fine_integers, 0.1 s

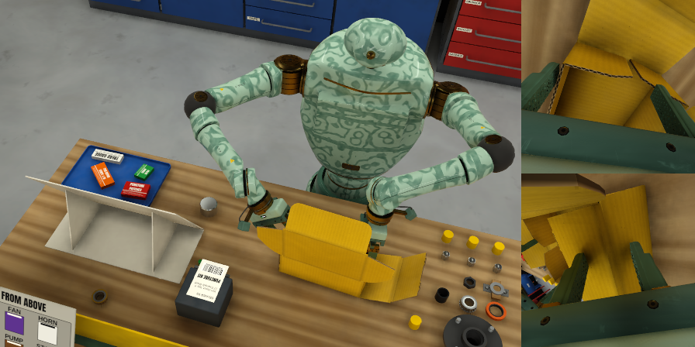R 564 -127 86, 15 63 -76, -10 -76 -65, 51. L 537 95 80, 14 -1 -99, 99 10 14, 109. Base. Camera 1459 7 1359, -65 -16 -75, -25 97 1
56423,-12724,8627,-24315,1871,-1360,5055,53665,9494,7986,20380,22405,1278,10860,0,0,0

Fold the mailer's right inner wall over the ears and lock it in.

56527,-12499,7975,-25887,1880,-1748,5014,53778,9519,7844,20489,22572,1009,10813,4,-1,-1
